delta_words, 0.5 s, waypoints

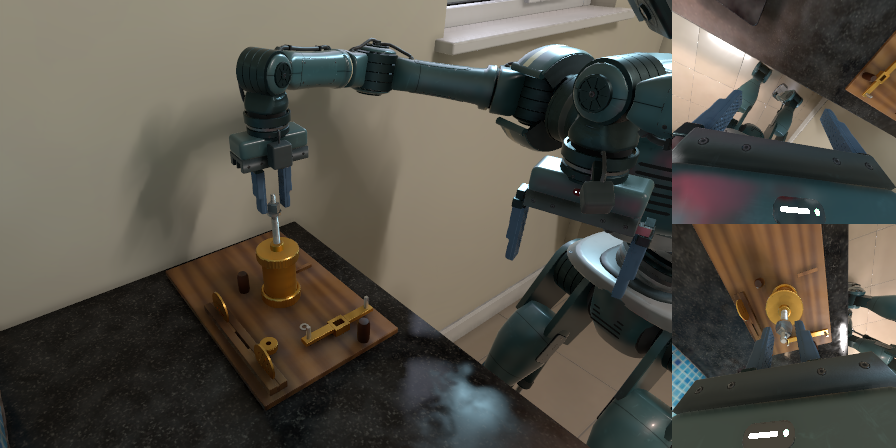R -105 375 678, -1 100 0, 83 1 55, 30. L 267 338 451, 0 100 0, -79 0 61, 110. Base. Camera 586, 0 52 85, 100 1 0

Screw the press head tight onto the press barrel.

R down 1 ccw 38 L right 0 B500500500
